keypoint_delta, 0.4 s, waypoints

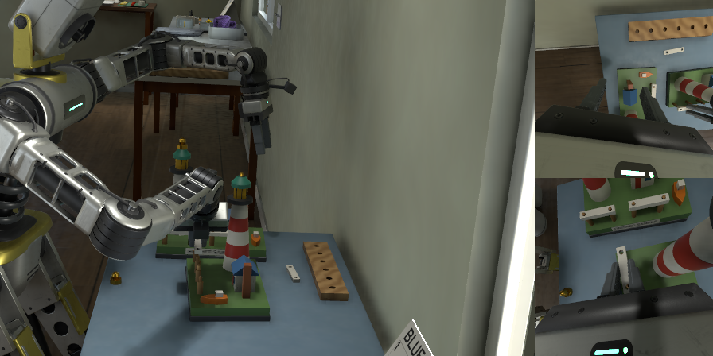R -112 637 1684, -8 79 61, 99 0 13, 15. L 21 481 1948, 20 98 -4, -22 0 -98, 60. Base. Camera 728, 2 28 96, 100 -6 0

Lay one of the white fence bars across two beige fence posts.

R500508500514499501485499498 L500500500 B500500500
